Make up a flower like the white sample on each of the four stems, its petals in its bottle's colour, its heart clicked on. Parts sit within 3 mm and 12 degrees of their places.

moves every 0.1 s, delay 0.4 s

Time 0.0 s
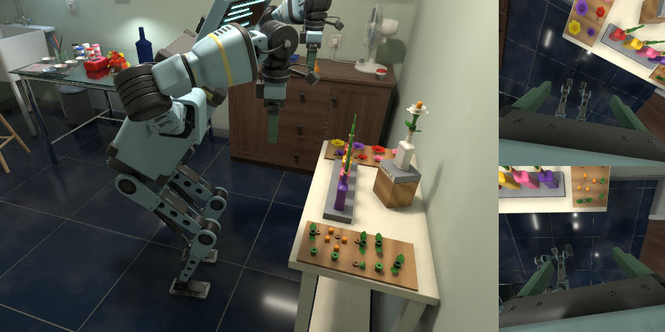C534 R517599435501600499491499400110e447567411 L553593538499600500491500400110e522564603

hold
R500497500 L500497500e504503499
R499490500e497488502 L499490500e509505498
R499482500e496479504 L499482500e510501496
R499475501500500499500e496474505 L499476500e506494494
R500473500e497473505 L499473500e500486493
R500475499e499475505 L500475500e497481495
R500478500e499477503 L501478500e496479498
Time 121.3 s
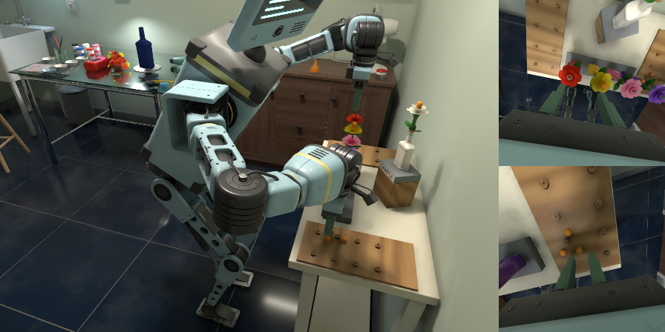C534 R557665414500600499465499406024e499601366 L587609504500600500469500405060e587572582

L516502554e480511545
L515503553e478509541
L513502547
L512502541
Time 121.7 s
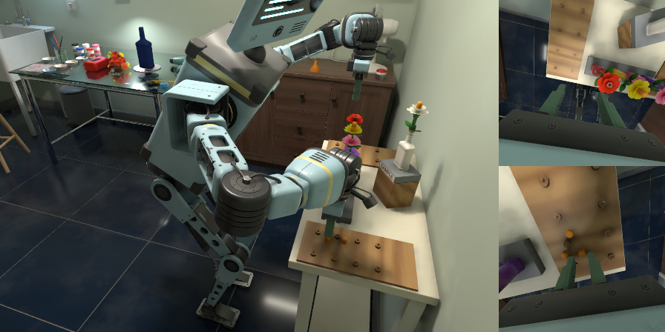C534 R557667415500600500465500406024e499602366 L594611526500600500469500405060e581578602

L509502530500499500500
L506501519
L503500509
hold
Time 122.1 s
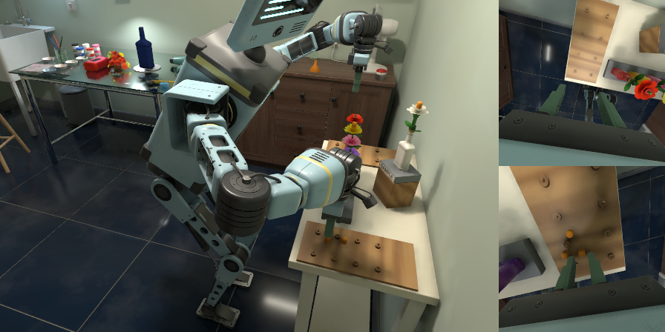C534 R557666415500600500465500406024e499602366 L600612548500600500469500405060e573582617

hold
R500506500 L500500500
R500511500
R500514500e501502500
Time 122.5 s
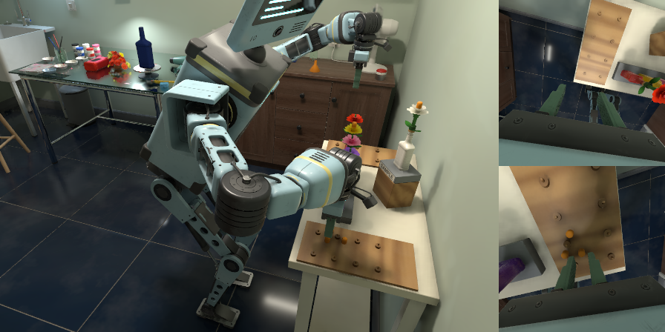C534 R557666415500600500465500406024e499601366 L602612555500600499469499405060e570583620

R500513500
R500511500
R500509500
R500506500
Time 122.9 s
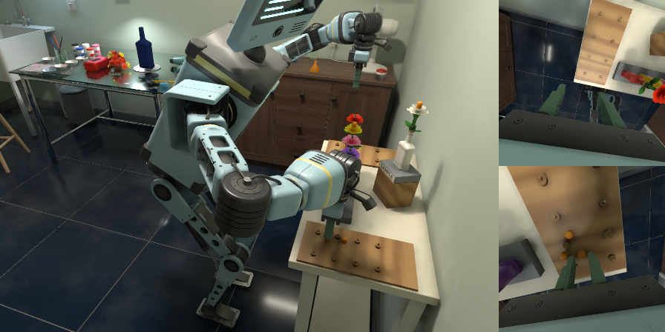C534 R557669414500600500465500406024e500603366 L602612555500600500470500405060e570584620

hold
hold
hold
R500499500500500500476
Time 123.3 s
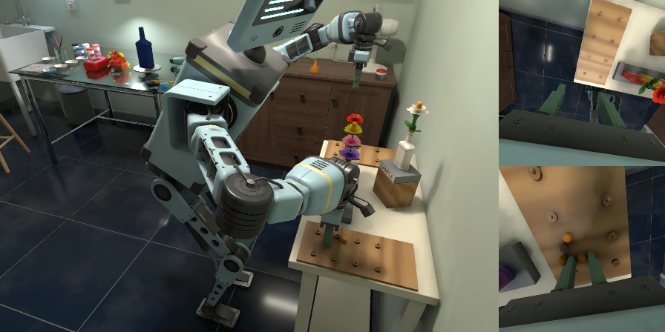C534 R557674414500600500465500406024e500604366 L602612555500600500470500405060e570584620

hold
R500500500
hold
R500496500
R500488500
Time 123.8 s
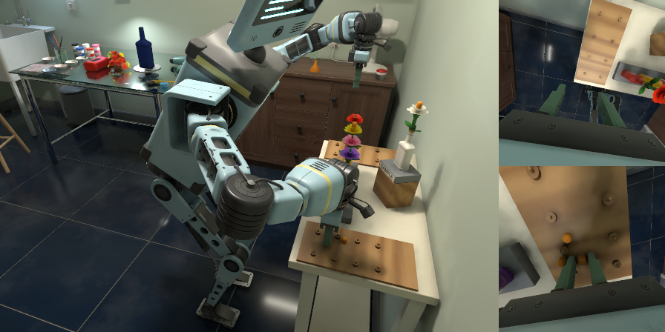C534 R557674415500600500465500406014e500604366 L602612555500600500470500405060e570584620

R501476501
R502465504
R502455507e505481502
R503450509e507477503
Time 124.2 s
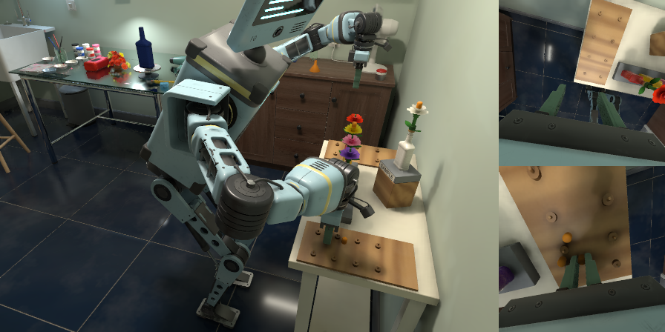C534 R557673415500600500465500406013e500603366 L602612555500600500470500405060e570584620

R505446510500499500500e510477505
R505446511e510478505
R505446510e510476507
R505445510500499500500
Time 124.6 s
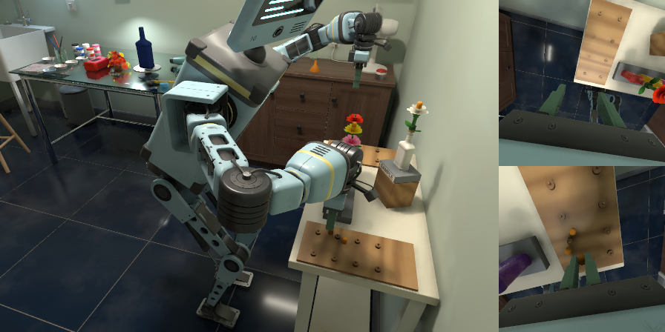C534 R558657416500600499465500406013e501596366 L602612555500600500470500405060e570584620

R505446511500499501500
R505446513
R509453520500499500500
R514463531e526474522
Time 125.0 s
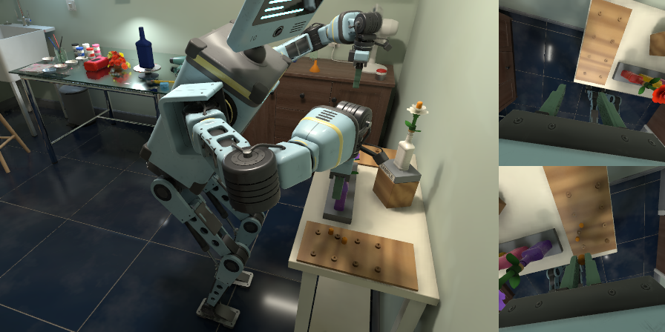C534 R560633421500600500466500406013e505585369 L602612555500600500470500405060e570584620

R519479542
R522493548500499500500
R523504549
R523507550
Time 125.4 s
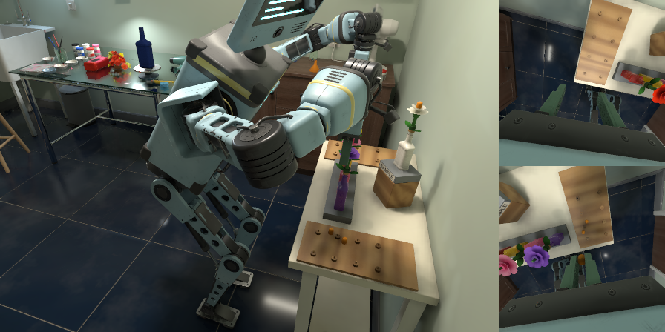C534 R563612428500600500467500406013e514575376 L602612555500600500470500405060e570584620

R521510547500499499500e531494536
R518514540
R514515531
R509513520
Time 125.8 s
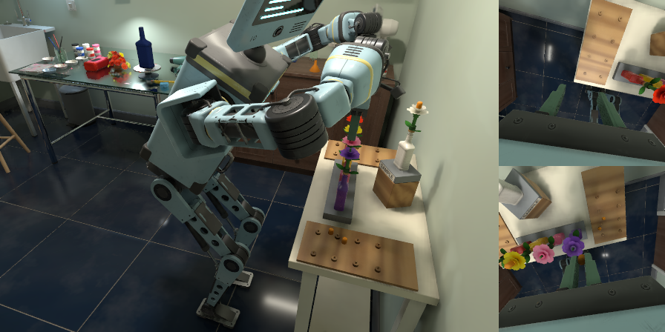C534 R572609449499600500468499405013e530571391 L602612555500600500470500405060e570583620

R505509510
hold
hold
R500500500
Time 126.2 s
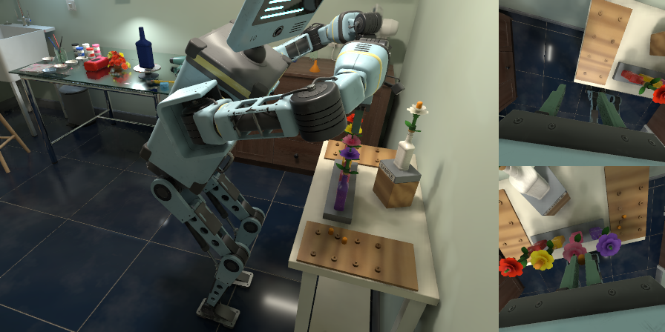C534 R579615465500600499469499405013e538572402 L602612555500600500470500405060e570583620

hold
R499500501
R496501501
R496503501
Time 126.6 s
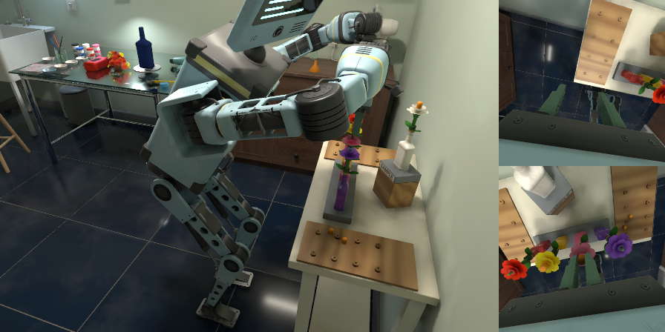C534 R580616466500600500469500405013e539572402 L602612555500600500470500405060e570583620

R498504500
R499505500
R500505500
R500504500
hold
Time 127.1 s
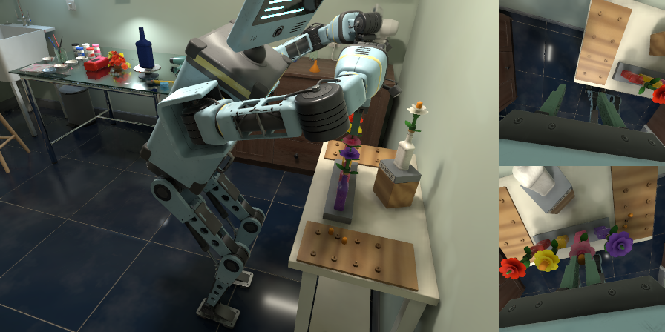C534 R579617467500600500469500405013e539573402 L602612555500600500470500405060e570583620

hold
hold
R500503500
R500506500
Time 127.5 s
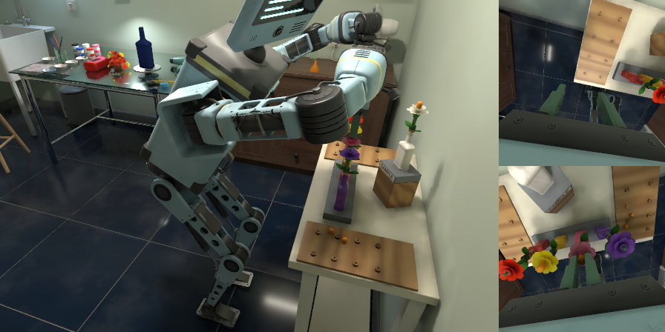C534 R578619467500600500469500405013e539573402 L602612555500600500470500405060e570583620

R500506499
R500507499
R500509499
R500510499
R501510499
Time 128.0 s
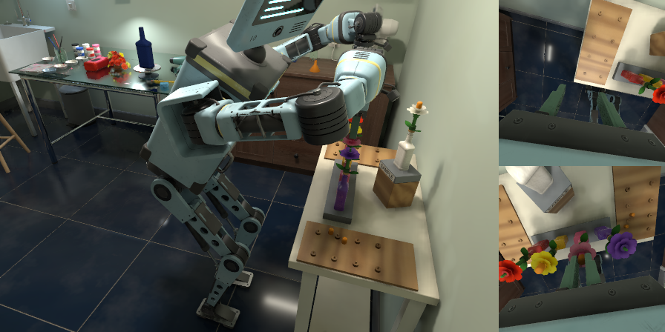C534 R578620467500600500469500405013e539574401 L602612555500600500470500405060e570583620

hold
R501507499
R501505499
R500502499
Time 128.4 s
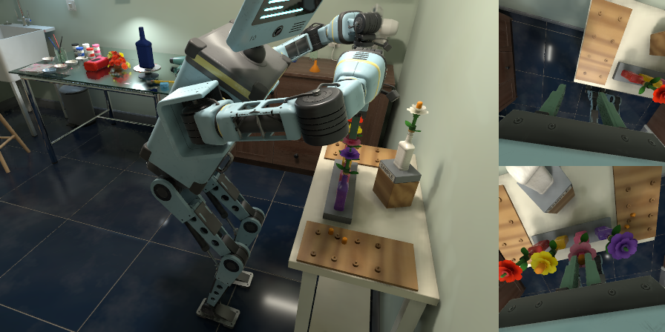C534 R578620467501600500469500405013e539574401 L602612555500600500470500405060e570583620

R500500499
hold
hold
R501500499499500500510
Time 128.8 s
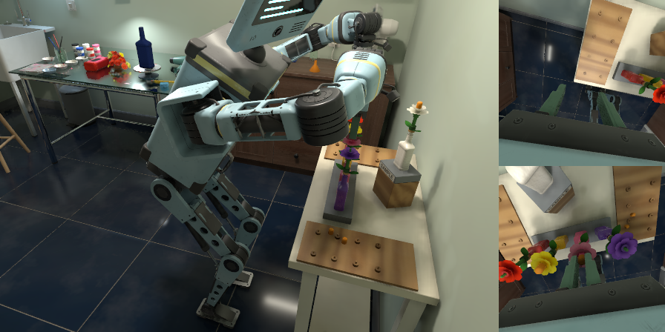C534 R578620467500600500469500405013e539574401 L602612555500600500470500405060e570584620

hold
hold
hold
hold
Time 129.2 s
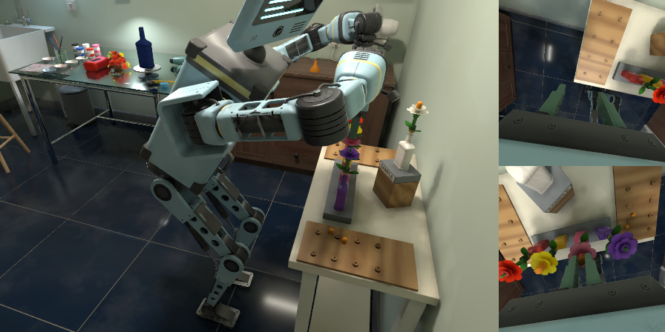C534 R578620467500600500469500405013e539574401 L602612555500600500470500405060e570583620

hold
R499498501
R499492500
R500485498
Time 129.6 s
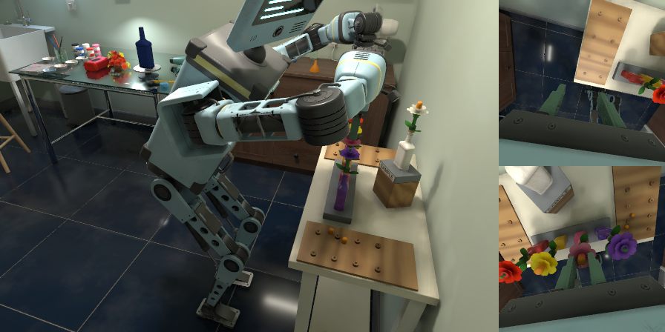C534 R579620466500600500469500405023e539574401 L602612555500600500470500405060e570583620

R498480490
R495479479500501500500e487491487
R493485464500502500500e479494476
R491492453501503500500e474501468
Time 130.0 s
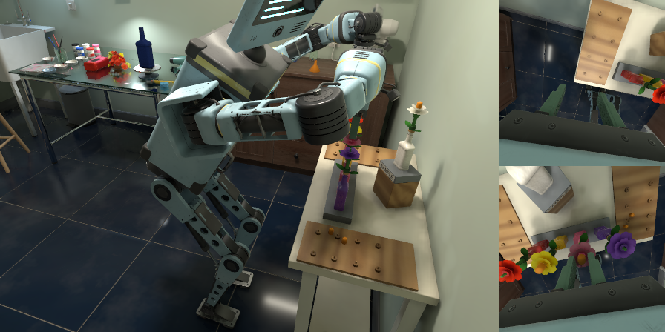C534 R578618466500600499469499405023e539573402 L602612555500600500470500405060e570583620

R490497448500503501500e471505466
R490499449500502501500
R491507452500503500500
R491516453500503500500
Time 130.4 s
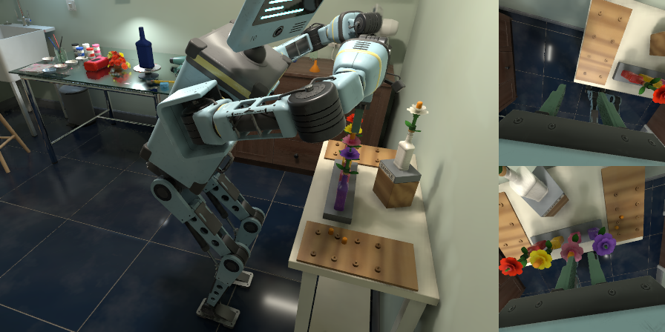C534 R576610455500600499467500406023e531571392 L602612555500600500470500405060e570583620

R492528460500503501500
R494538468500503500500
R496546478499503500500e484522485
R497549485499503500500e488520489
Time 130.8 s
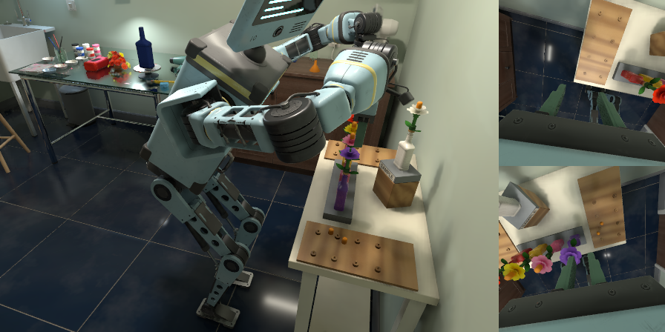C534 R573612434500600500463500407023e518576379 L602612555500600500470500405060e570583620

R498551489500503500500e492520492
R498552489500503500500
R498552489500503500500
R498549490500502500500
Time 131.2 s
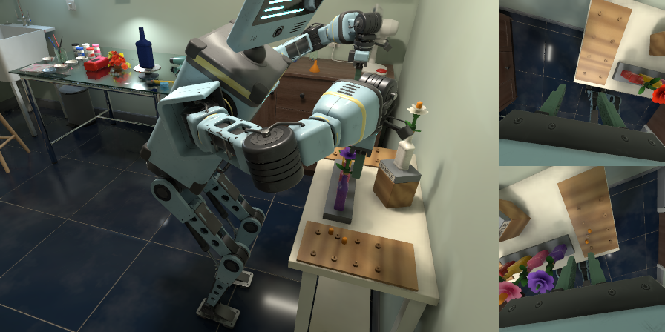C534 R570629421500600499459500409023e511585372 L602612555500600500470500405060e570584620

R498544492500502500500
R498537493500502499500
R499527495e496508498
R499517497500501500500
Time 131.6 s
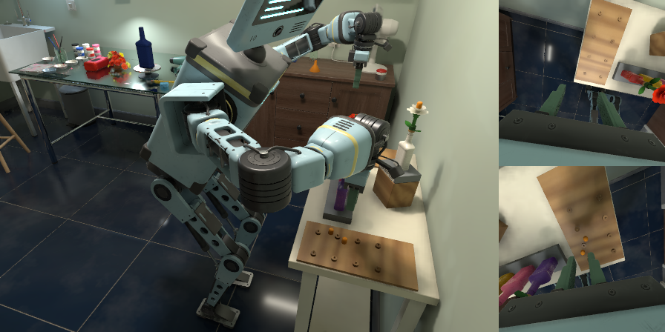C534 R570651416500600500455500411023e509595370 L602612555500600500470500405060e570583620

R500508498
hold
hold
hold
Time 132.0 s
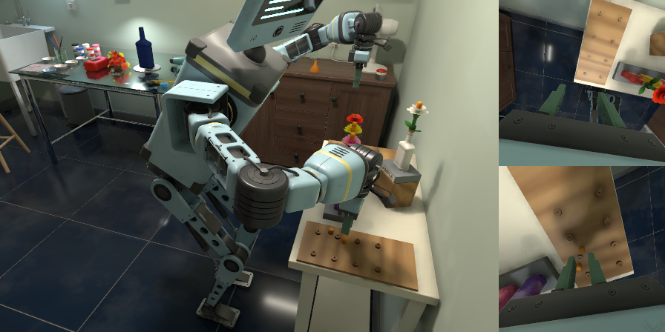C534 R569665414500600500453500412023e507600369 L602612555500600500470500405060e570583620

R500505500
R501511501
R501514501
R500513500
R500512500
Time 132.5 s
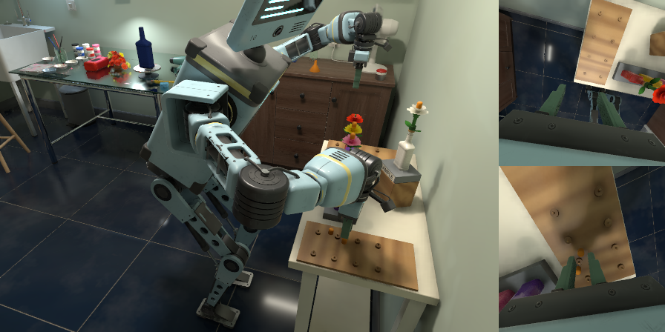C534 R569667413500600500453500412023e507600369 L602612555500600500470500405060e570583620

R500510500
R500506500
hold
hold
